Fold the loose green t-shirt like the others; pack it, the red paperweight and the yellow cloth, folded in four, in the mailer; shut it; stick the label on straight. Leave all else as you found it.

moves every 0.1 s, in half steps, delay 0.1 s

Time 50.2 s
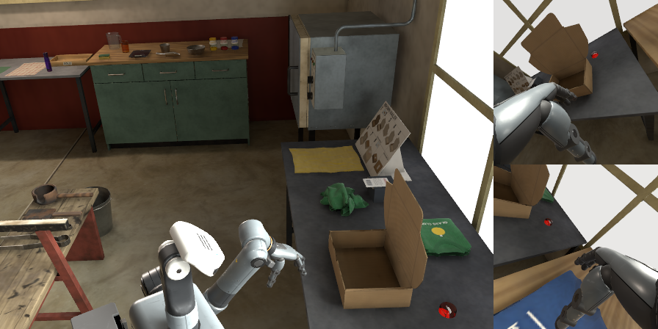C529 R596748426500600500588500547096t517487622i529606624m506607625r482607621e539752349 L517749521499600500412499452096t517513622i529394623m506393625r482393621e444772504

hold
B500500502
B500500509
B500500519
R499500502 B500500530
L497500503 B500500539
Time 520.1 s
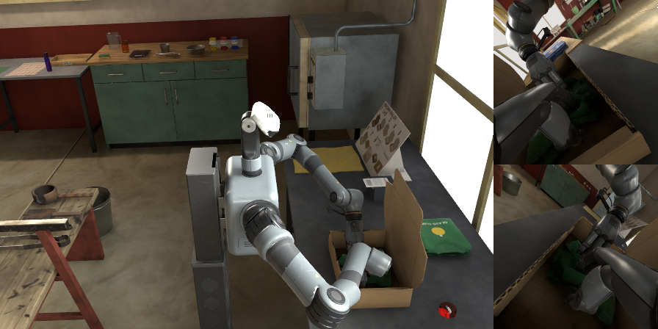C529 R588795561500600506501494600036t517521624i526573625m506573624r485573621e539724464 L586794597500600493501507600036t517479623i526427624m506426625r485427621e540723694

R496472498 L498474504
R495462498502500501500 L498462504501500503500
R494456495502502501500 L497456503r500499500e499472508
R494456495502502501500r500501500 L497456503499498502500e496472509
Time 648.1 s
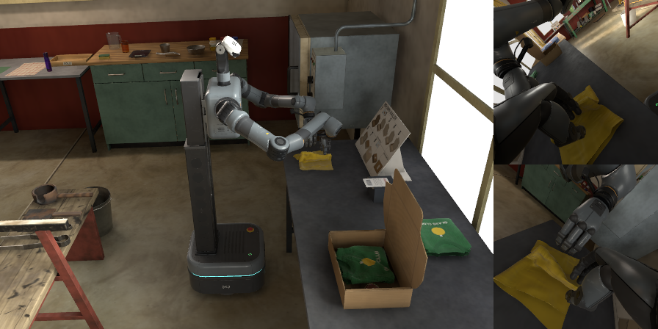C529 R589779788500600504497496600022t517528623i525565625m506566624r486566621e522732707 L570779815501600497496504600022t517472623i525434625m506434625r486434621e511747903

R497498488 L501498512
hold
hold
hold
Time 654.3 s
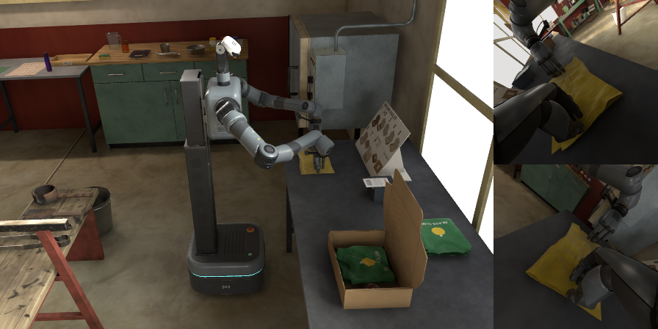C529 R579797772500600502502498600022t517526624i525564624m506564624r486564621e509735696 L581796833500600499501501600011t517467624i525440625m506439625r487445622e510747904

R507466503500498500500t500488499i501515500m500514500r499511500 L487470481500496500500t500519500i502482499m500483499r498476499
R510470502t500497500r499509500 L480478471500496500500i501488499m500489499
R513478501502496501500t500502500 L477488463500496500500
R514482502 L475496458
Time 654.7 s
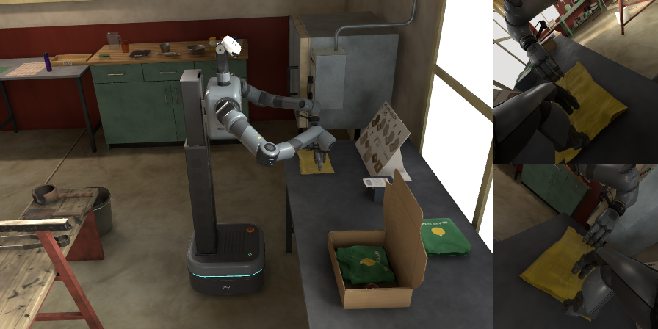C529 R581790772500600502500498600053t517511623i527581625m506580624r484580621e511733696 L577791827500600499498501600053t517488624i527419625m506418625r484418621e509747905

R514486502500496500500 L475498458500498500500
R512488503 L474498460
R512488503500496500500 L474496460500498500500
R513488501 L474498460
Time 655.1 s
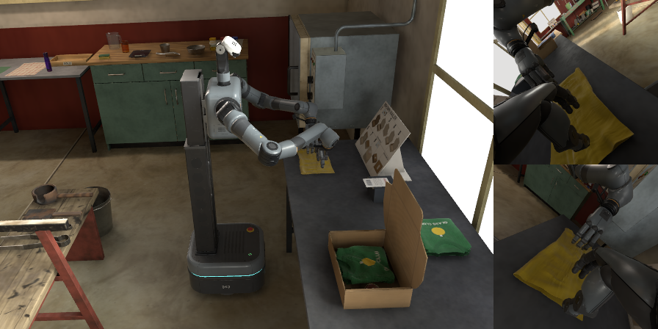C529 R584787773500600502497498600052t517512623i527581624m506581624r484581621e514732698 L572791818500600499496501600055t517489624i527418625m506418625r484418621e509749903

R515488500500498500500 L475500458498498499500
R514488502500496500500 L477500459498496499500
R513486506500496500500 L474500460500496500500
R516486509 L476500461
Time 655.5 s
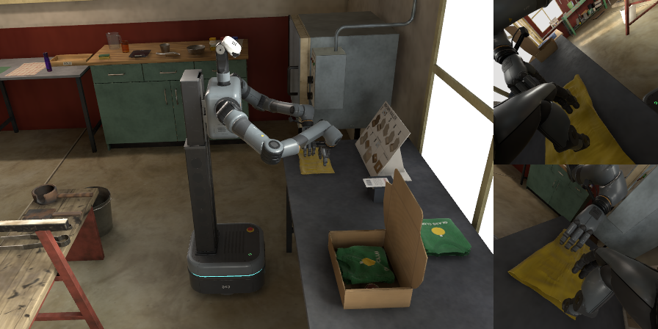C529 R586785773499600502495498600052t517512623i527581624m506581624r484581621e516732700 L567791810500600499494501600055t517489624i527418625m506418625r484418621e509751901

R517484512 L478504460
R519486522500498500500 L483514460
R519484530 L487524466
R516488529 L494526480
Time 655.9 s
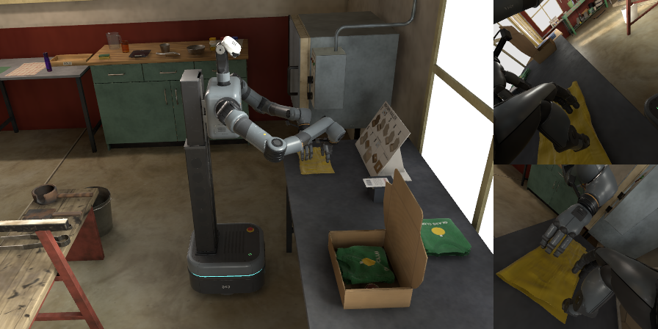C529 R590781777499600502494498600052t517512623i527581624m506581624r484581621e520731703 L563793801500600499494501600055t517489624i527418625m506418625r484418621e510754897

R510494522 L498524495
R503498512 L498514499
hold
hold
